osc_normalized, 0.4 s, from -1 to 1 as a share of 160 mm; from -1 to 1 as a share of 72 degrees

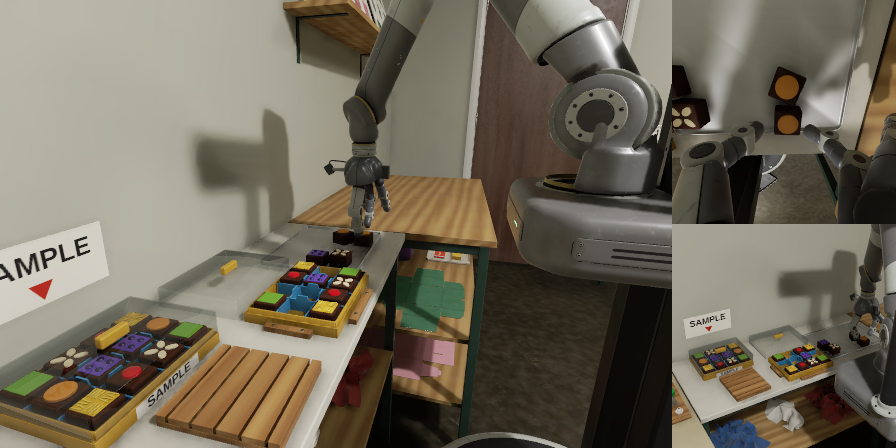R 479 -254 64, 0 -3 -100, -5 -100 3, 52, tips 0 -39 176, 30 125 157, 0 37 178, -30 125 157. Camera 241 657 336, 31 -91 -28, -95 -32 0

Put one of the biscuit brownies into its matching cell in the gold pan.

[-0.001, -0.024, -0.010, 0.000, 0.000, 0.000, 0.32, 0.000, 0.000, 0.000, 0.000, 0.000, 0.000, 0.000, 0.000, 0.000, 0.000, 0.000, 0.000]
